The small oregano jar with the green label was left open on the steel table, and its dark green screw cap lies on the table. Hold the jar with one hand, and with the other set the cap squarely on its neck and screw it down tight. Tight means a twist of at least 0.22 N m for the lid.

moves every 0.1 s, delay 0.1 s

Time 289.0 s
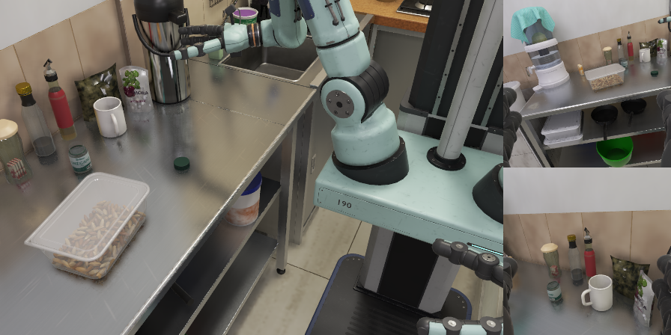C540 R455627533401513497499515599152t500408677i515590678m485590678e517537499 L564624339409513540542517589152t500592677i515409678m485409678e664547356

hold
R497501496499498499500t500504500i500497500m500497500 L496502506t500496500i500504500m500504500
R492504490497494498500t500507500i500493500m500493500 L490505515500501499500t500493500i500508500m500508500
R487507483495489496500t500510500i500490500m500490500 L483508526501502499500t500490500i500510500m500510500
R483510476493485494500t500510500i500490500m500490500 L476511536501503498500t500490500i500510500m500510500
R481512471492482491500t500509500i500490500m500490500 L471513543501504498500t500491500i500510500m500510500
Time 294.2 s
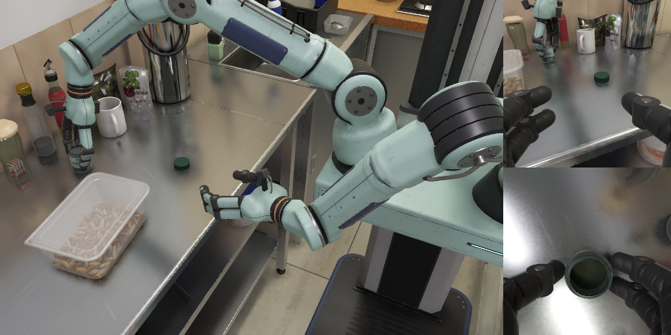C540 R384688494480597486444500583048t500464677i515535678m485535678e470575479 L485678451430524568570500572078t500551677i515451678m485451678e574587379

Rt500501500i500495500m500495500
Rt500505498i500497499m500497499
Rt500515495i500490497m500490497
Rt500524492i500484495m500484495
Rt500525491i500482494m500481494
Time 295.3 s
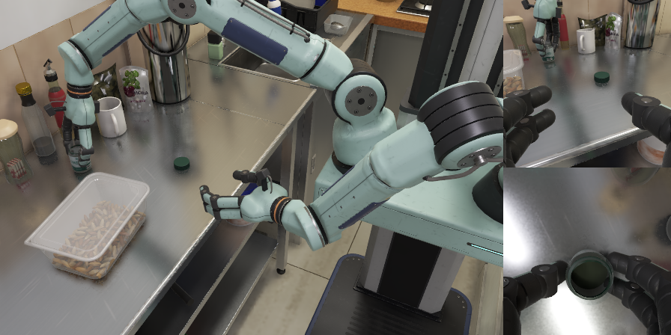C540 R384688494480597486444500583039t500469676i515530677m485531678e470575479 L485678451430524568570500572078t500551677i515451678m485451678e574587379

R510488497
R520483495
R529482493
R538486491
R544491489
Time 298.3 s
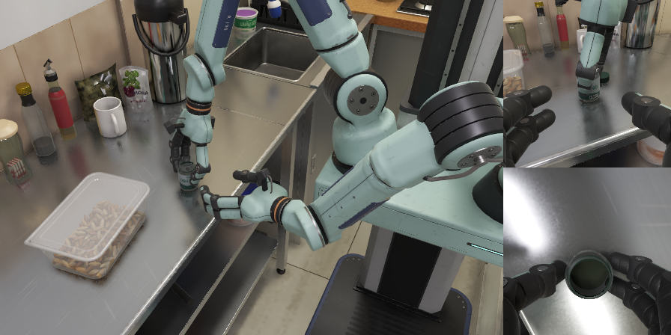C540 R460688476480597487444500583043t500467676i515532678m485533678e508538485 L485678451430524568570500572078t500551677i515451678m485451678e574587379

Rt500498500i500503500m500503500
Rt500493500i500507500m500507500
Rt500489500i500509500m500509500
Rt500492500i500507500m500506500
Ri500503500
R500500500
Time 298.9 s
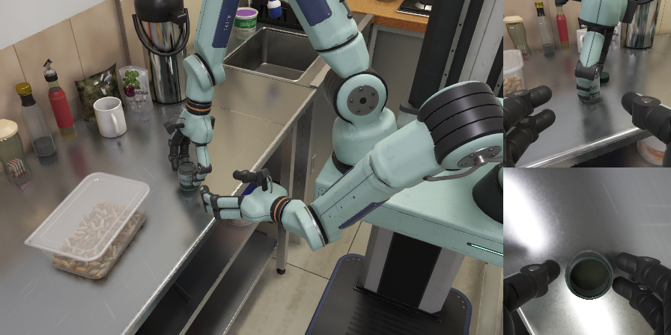C540 R460688476480597487444500583062t500457676i515541678m485541678e508538485 L485678451430524568570500572078t500551677i515451678m485451678e574587379

R500499500t500498500i500502500m500502500
R500494500t500495500i500505500m500505500
R501488500t500495500
R501483501t500497500
R502480501t500500501i500501500m500501500
R501478501501499500500
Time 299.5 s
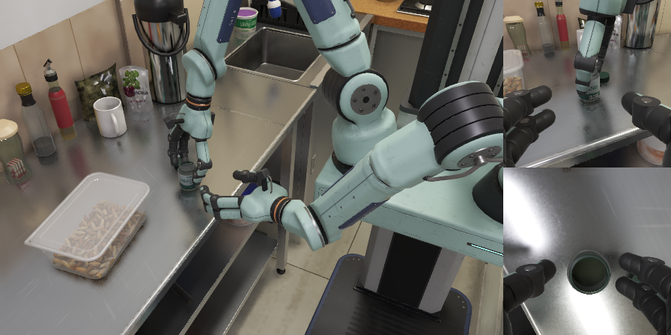C540 R460684476480597486444500583070t500453676i515545678m485545678e512536485 L485678451430524568570500572078t500551677i515451678m485451678e574587379

R501476500501496500500
R501475501503492501500
R502473501506482502500e528491504
R502470501509472502500
R501468501510467502500
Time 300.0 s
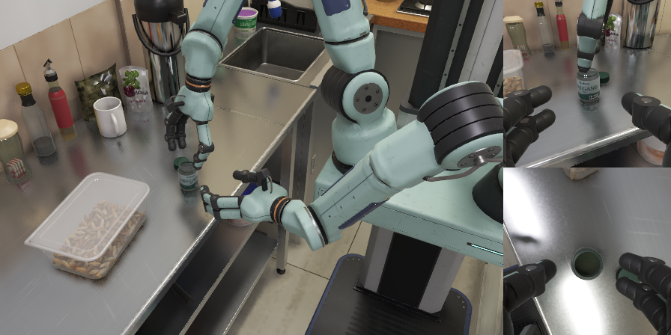C540 R461672476479597488437497578070t500453677i515546678m485546678e526531489 L485678451430524568570500572078t500551677i515451678m485451678e574587379

R500469502510467502500
R500471506510468501500
R498473511510468501500
R496481518509467500500
R494491524509467500500
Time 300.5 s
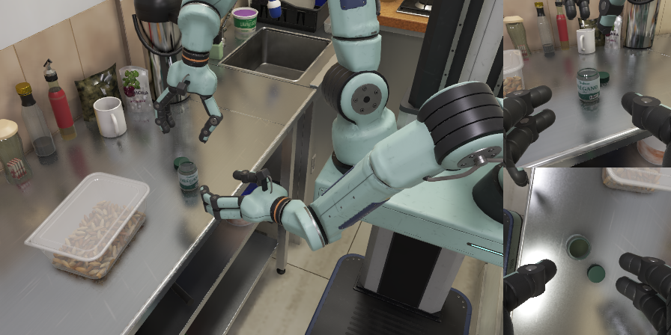C540 R461655479481598494404483523070t500453677i515546678m485546678e540528492 L485678451430524568570500572078t500551677i515451678m485451678e574587379

R493502527509468499500
R493510526509468499500
R494517523509467499500
R495522519509468499500
R497522514508472499500
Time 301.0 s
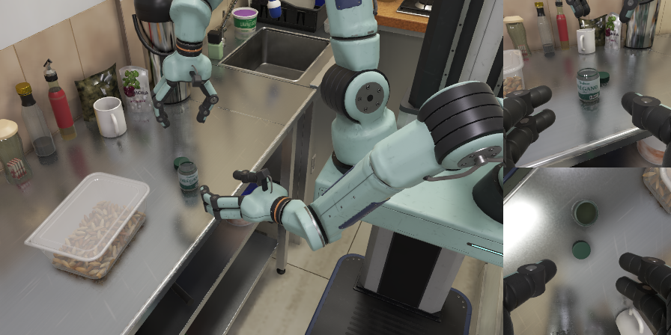C540 R457657492484599499409485462070t500453677i515546678m485546678e536529494 L485678451430524568570500572078t500551677i515451678m485451678e574587379

R498519510507477499500
R499514506505483500500
R499510504503489500500
R499504502502494500500
R500501501
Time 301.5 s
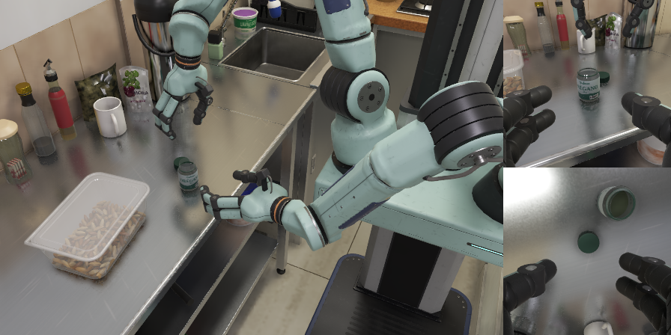C540 R456666497485599504430492429070t500453677i515546678m485546678e527531491 L485678451430524568570500572078t500551677i515451678m485451678e574587379

hold
hold
R498509500499501498500t500502500i500498501m500498501 L495504505
R495521499498501495500i500498500m500498500 L489508512t500497499i500503500m500503500
R492532498498500493500t500507499i500495500m500495500 L482513519500500499500t500499500i500501500m500501500
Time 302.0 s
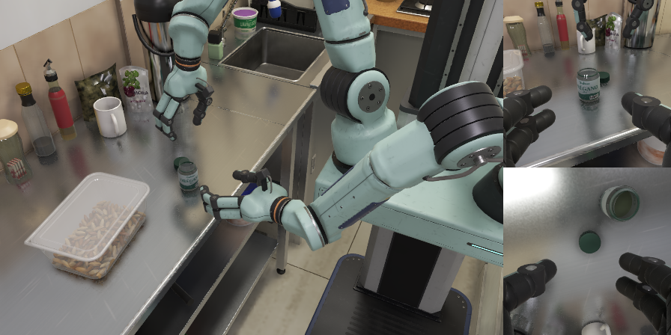C540 R456666498485599504431492428070t500453677i515546678m485546678e524532490 L485678451430524568570500572078t500551677i515451678m485451678e574587380

R492537499498500492500t500502500i500499500m500499500 L478515522t500497500i500502500m500502500
R495540499498500493500t500499500 L476515525t500501500i500499500m500499500
R496539499498500494500t500501500i500499500m500499500 L475515526t500498500i500502500m500502500
R497533500t500501500i500499500m500499500 L474515528t500495500i500505500m500505500
R498525500499500499500t500507499i500495499m500495499 L474513527t500495500
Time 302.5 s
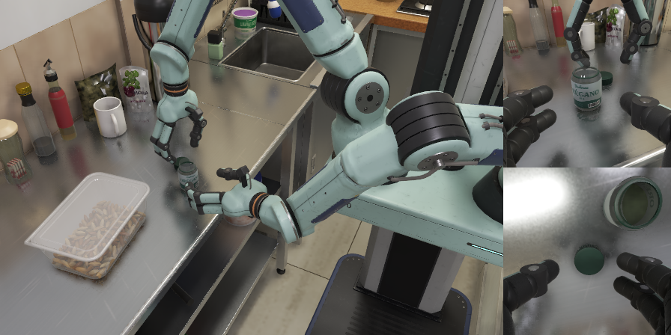C540 R453684497498600501430499428064t500456677i515543678m485543678e499543479 L474685462431524568570500571075t500549677i515452678m485452678e566597390

R500516499t500501500i500499500m500499500 L479510522t500497500i500502500m500502500
R501510499t500502500i500498500m500499500 L484507517t500491498i500507499m500507499
R501505500t500499500m500499500 L489505511t500498500i500502500m500502500
Rt500499500 L493502507t500501500i500501500m500501500
Ri500499500
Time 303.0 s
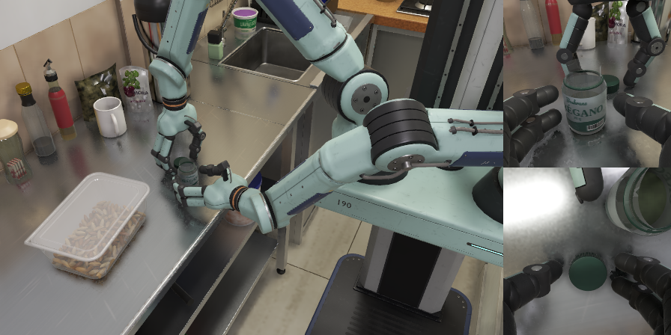C540 R452695496500600500430500428057t500460676i515540678m485540678e492548479 L462692474431524568570500571059t500540676i515459678m485459678e561606400

Rm500499501 L499500501t500502500
Ri500499501m500499501
Rt500499501i500498501
Rt500501500m500498500 Lt500498500i500502500m500502500
R501502500t500500501i500499500m500499500 L499500499i500501500m500501500
Rt500509498i500493498m500493498 Lt500493499i500505499m500505499
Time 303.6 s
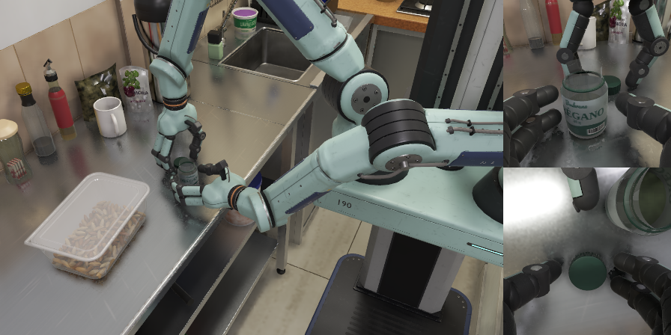C540 R452695496499600499430499428057t500459677i515539678m485539678e493548479 L461692475430524568570500572063t500544676i515458678m485458678e561607401

Rt500519496i500485497m500486497 Lt500498500i500502500m500502500
Rt500527492i500479495m500480495 Lt500496500i500505500m500505500
Rt500523493i500481496m500482496 Lt500496501i500504501m500504501
Rt500519494i500483496m500482496 L500499500i500504500m500504500
Rt500519494m500482496 Lt500495500i500505500m500505500
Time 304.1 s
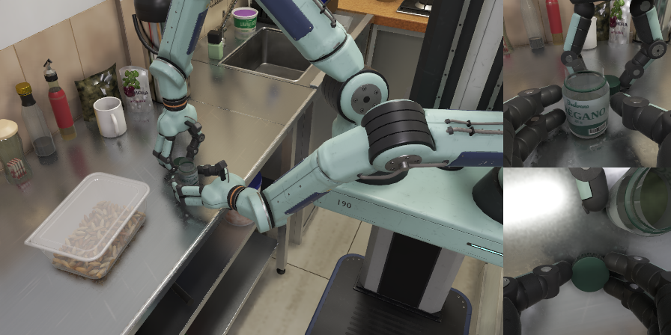C540 R452695496500600500430500428033t500473674i515528676m485529676e492548479 L461692474430524568570500572050t500537677i515464678m485464678e561607401

R500501500t500520494m500481496 Lt500495500i500505500m500505500
Rt500520493m500482495 Lt500498500i500505500m500501500
Lt500495498i500503499m500503499
Lt500485495i500510497m500511497
Lt500476492i500517495m500518495
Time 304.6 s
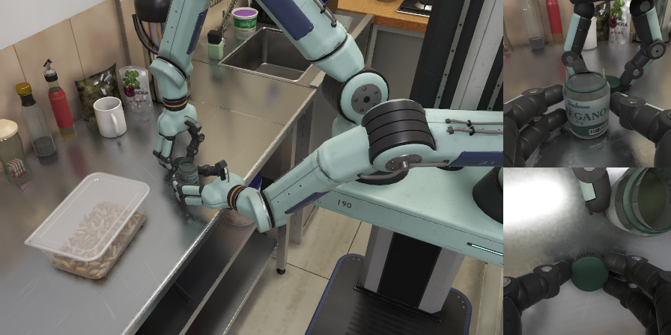C540 R452695496500600500430499428033t500472675i515527677m485528677e492548479 L461692474430524568570500572045t500535677i515467678m485466678e561607401

Lt500474491i500519494m500520494
Li500519495
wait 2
R500496500 L500501500
R501490500
R501481500501499502500
